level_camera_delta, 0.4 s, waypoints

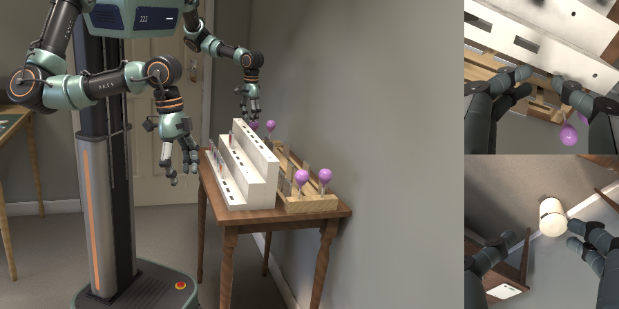R -96 365 788, 19 98 -8, 39 0 92, 56, tips 0 -37 145, 12 36 146, -12 36 146. L 96 422 1497, 2 100 1, -57 1 82, 20, tips 0 19 146, 12 -18 147, -12 -18 147. Base. Camera 630, 2 37 93, 100 -6 0

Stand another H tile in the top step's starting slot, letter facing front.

R500500500500500500501t500500500i500500500m500500500 L541523544500585502501i500500500m500500500 B500500500
